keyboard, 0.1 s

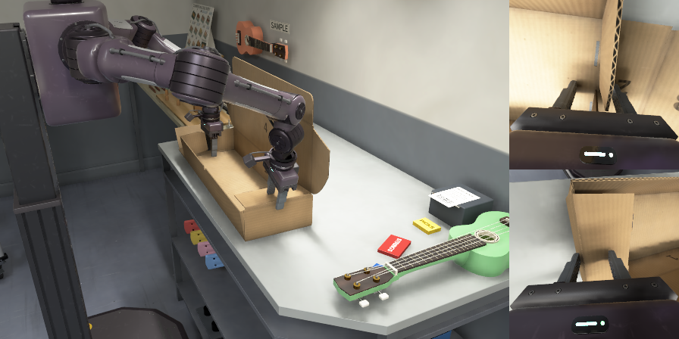R 43 580 1094, -12 95 30, -36 -32 88, 49. L -182 668 1654, -5 100 -2, -40 0 92, 60. Base. Camera 683, -1 41 91, 100 2 0

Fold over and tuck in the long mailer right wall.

R> f6 k1 l1 x1
